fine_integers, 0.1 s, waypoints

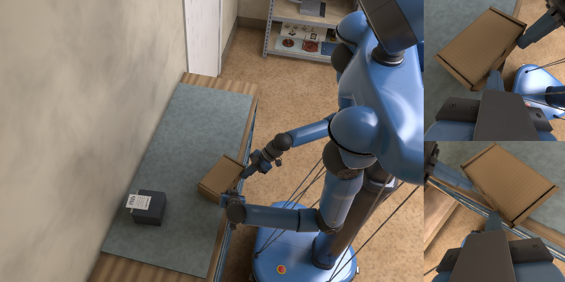R 354 -2 61, 56 45 -69, 62 -78 0, 0. L 395 106 64, 24 -69 -68, -97 -17 -16, 0. Base. Camera 280 836 1336, 16 -60 -78, -97 -26 0
35378,-210,6082,-25253,-8869,-10763,0,39470,10648,6351,19170,-17182,9734,0,0,0,0

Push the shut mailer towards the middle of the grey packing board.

37248,-1026,6078,-25266,-8870,-10755,8,41313,10312,6347,19135,-17219,9886,0,-64,-46,-5
